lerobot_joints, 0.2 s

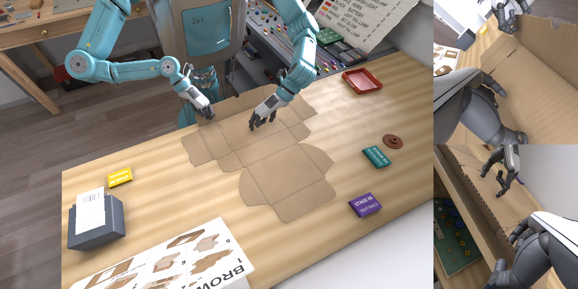R joints 45 54 -70 133 13 -63 56, 414 -142 762, 10 4 -99, 90 42 11, 17, tips 17 25 106, 17 69 107, 6 44 74. L joints 60 21 -55 76 75 -68 -47, 537 49 756, 1 0 -100, -9 100 0, 48, tips 14 -4 123, 15 -90 124, 6 -44 74. Torso joints 226. Base. Camera 927 -276 1369, -51 18 -84, 39 92 -4
{"right_j1.pos": 44.6, "right_j2.pos": 54.0, "right_j3.pos": -70.2, "right_j4.pos": 133.3, "right_j5.pos": 13.3, "right_j6.pos": -63.4, "right_j7.pos": 56.4, "right_grip.pos": 17, "right_thumb_x.pos": 17.1, "right_thumb_y.pos": 24.8, "right_thumb_z.pos": 106.2, "right_index_x.pos": 17.1, "right_index_y.pos": 69.5, "right_index_z.pos": 107.4, "right_middle_x.pos": 6.1, "right_middle_y.pos": 43.5, "right_middle_z.pos": 74.1, "left_j1.pos": 60.4, "left_j2.pos": 20.6, "left_j3.pos": -55.3, "left_j4.pos": 76.4, "left_j5.pos": 75.0, "left_j6.pos": -68.3, "left_j7.pos": -47.0, "left_grip.pos": 50, "left_thumb_x.pos": 14.3, "left_thumb_y.pos": -3.7, "left_thumb_z.pos": 123.4, "left_index_x.pos": 15.4, "left_index_y.pos": -89.8, "left_index_z.pos": 123.9, "left_middle_x.pos": 6.1, "left_middle_y.pos": -43.7, "left_middle_z.pos": 74.2, "t1.pos": 225.6, "forward.pos": 0.0, "left.pos": 0.0, "turn_left.pos": 0.0}

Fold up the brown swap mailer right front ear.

{"right_j1.pos": 46.7, "right_j2.pos": 54.6, "right_j3.pos": -70.2, "right_j4.pos": 130.1, "right_j5.pos": 17.3, "right_j6.pos": -58.8, "right_j7.pos": 52.6, "right_grip.pos": 18, "right_thumb_x.pos": 16.7, "right_thumb_y.pos": 25.0, "right_thumb_z.pos": 106.6, "right_index_x.pos": 16.9, "right_index_y.pos": 69.2, "right_index_z.pos": 107.6, "right_middle_x.pos": 6.1, "right_middle_y.pos": 43.7, "right_middle_z.pos": 74.9, "left_j1.pos": 59.4, "left_j2.pos": 20.5, "left_j3.pos": -55.3, "left_j4.pos": 74.6, "left_j5.pos": 75.4, "left_j6.pos": -67.4, "left_j7.pos": -49.3, "left_grip.pos": 35, "left_thumb_x.pos": 12.3, "left_thumb_y.pos": -7.7, "left_thumb_z.pos": 124.4, "left_index_x.pos": 15.9, "left_index_y.pos": -86.6, "left_index_z.pos": 124.3, "left_middle_x.pos": 6.1, "left_middle_y.pos": -43.7, "left_middle_z.pos": 74.1, "t1.pos": 224.8, "forward.pos": 0.0, "left.pos": 0.1, "turn_left.pos": 0.0}
